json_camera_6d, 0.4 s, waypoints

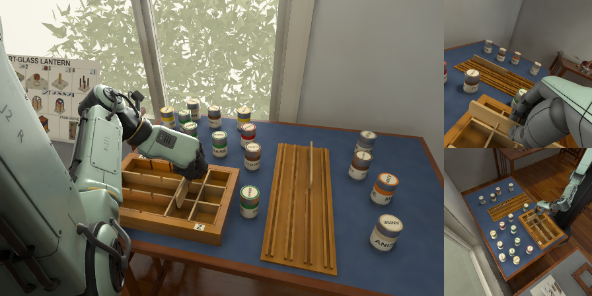R -80 57 724, 15 62 77, 97 8 -25, 1, tips 19 46 148, 31 66 150, 8 66 150, -14 52 67. Base. Camera 622, -3 -79 -61
{"arm": {"position": [-0.080, 0.057, 0.724], "rotation": [0.217, -0.781, 0.586, 0.965, 0.081, -0.249], "gripper": 0.001, "thumb": [0.019, 0.046, 0.148], "index": [0.031, 0.066, 0.150], "middle": [0.008, 0.066, 0.150], "ring": [-0.014, 0.052, 0.067]}, "base": [0.000, 0.000, 0.000]}

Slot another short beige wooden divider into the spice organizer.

{"arm": {"position": [-0.184, 0.061, 0.766], "rotation": [0.214, -0.779, 0.590, 0.965, 0.074, -0.253], "gripper": 0.000, "thumb": [0.020, 0.055, 0.145], "index": [0.030, 0.062, 0.148], "middle": [0.008, 0.062, 0.147], "ring": [-0.014, 0.052, 0.067]}, "base": [0.000, 0.000, 0.000]}
